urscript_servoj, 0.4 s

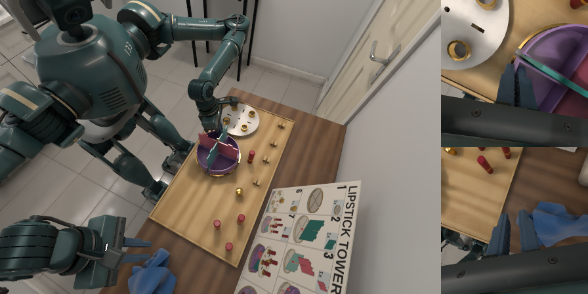R joints 103 84 -84 115 -81 78 1, 437 -349 212, 40 24 -88, 52 -86 0, 14. L joints 88 32 -94 121 -110 91 109, 403 91 67, 28 8 -96, 31 -95 2, 4. Torso joints 319. Base. Camera 598 -297 701, -23 45 -86, 89 45 0
servoj([1.8001, 1.4655, -1.4713, 2.0006, -1.4144, 1.3697, 0.0185]) # right
rq_move(223) # right
servoj([1.5385, 0.5515, -1.6352, 2.1189, -1.9200, 1.5930, 1.8979]) # left
rq_move(247) # left
set_torso([0.319])
set_base([0.000, 0.000, 0.0000])

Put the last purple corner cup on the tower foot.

servoj([1.5296, 0.5432, -1.6487, 2.1134, -1.9471, 1.5841, 1.8873]) # left
rq_move(255) # left
